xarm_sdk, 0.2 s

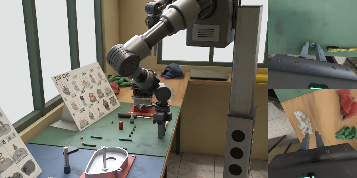R 489 -311 1088, 0 0 -100, 98 18 0, 20. L 206 279 818, 0 0 -100, 4 -100 0, 24. Base. Camera -261 1545 1435, 41 -87 -28, -90 -43 -1
right.set_servo_cartesian([489.5, -310.8, 1087.7, -180.0, 0.1, 100.1])
right.set_gripper_position(158)
left.set_servo_cartesian([205.7, 278.5, 818.0, 179.9, -0.2, 2.2])
left.set_gripper_position(188)
base.move(0.0, 0.0, 0.0)

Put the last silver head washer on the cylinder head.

right.set_servo_cartesian([489.2, -310.5, 1087.9, -180.0, 0.2, 100.1])
left.set_servo_cartesian([205.8, 278.7, 815.9, 179.8, -0.2, 2.2])
left.set_gripper_position(103)
